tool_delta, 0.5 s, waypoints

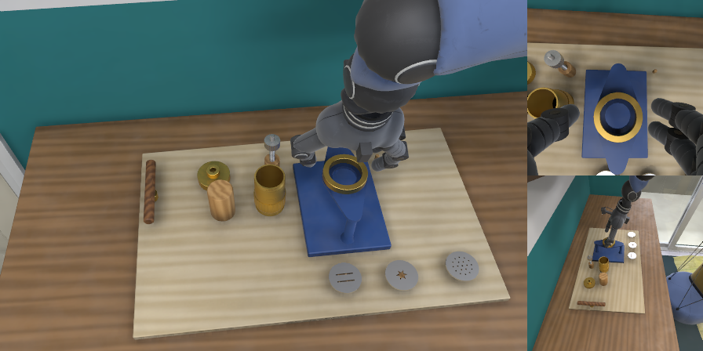R 117 615 485, -1 94 34, 100 -1 6, 85, tips 0 -55 176, 15 53 178, -15 53 178. Camera 1551, -1 81 59, 100 1 0

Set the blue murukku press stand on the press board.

R498505505501498500501t500500500i500501500m500501500
